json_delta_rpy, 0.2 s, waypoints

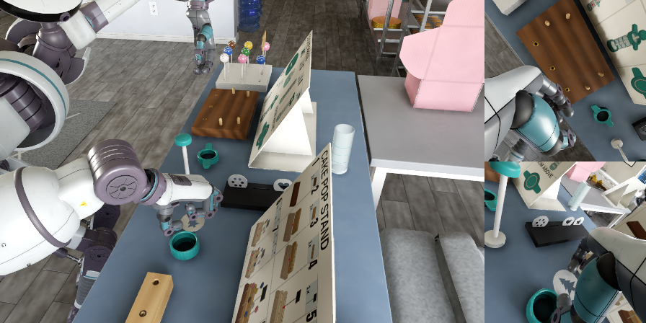R 495 -515 77, 3 5 -100, 94 34 5, 25, tips 24 27 133, 25 90 135, 9 55 81. L 564 4 218, -28 -85 -44, -14 -42 90, 22, tips 21 -37 153, 34 -79 154, 9 -79 154. Base. Camera 512 -1084 667, 13 79 -61, 98 -17 -1

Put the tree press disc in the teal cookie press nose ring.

{"right": {"position": {"x": -13.8, "y": -16.2, "z": -5.0}, "rotation": {"roll": -2.7, "pitch": -0.1, "yaw": 3.0}, "grip": 0.09, "thumb": {"thumb_x": 0.3, "thumb_y": 2.2, "thumb_z": -1.1}, "index": {"index_x": 0.0, "index_y": -3.6, "index_z": -0.4}, "middle": {"middle_x": 0.0, "middle_y": 0.1, "middle_z": 0.0}}, "left": {"position": {"x": -9.2, "y": 33.4, "z": 6.0}, "rotation": {"roll": 0.2, "pitch": 0.3, "yaw": -0.5}, "thumb": {"thumb_x": 0.2, "thumb_y": 0.2, "thumb_z": -0.5}, "index": {"index_x": 0.0, "index_y": -0.1, "index_z": 0.0}, "middle": {"middle_x": 0.0, "middle_y": -0.1, "middle_z": 0.0}}}
